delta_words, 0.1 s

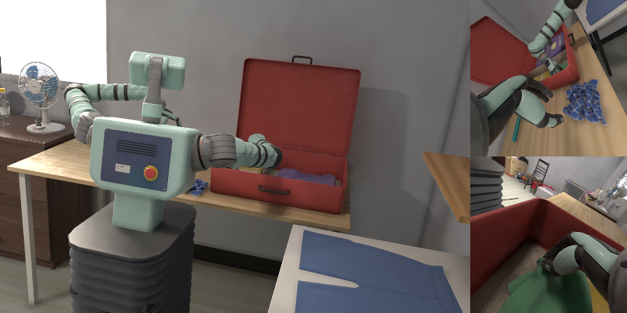R 31 698 1811, -8 94 -32, -97 0 24, 0, tips 12 37 102, 14 51 105, 3 50 105. L -237 505 1800, 0 100 0, -96 0 -27, 37, tips 12 -14 104, 17 -64 105, 3 -64 105. Base. Camera 748, 2 31 95, 100 -8 0

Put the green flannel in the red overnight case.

R left 6 away 8 cw 3 tipright 1 close 1t504521489i503482492m501492496 L right 0 tipaway 0 open 1t500500500i500500501m500500500 B500500500
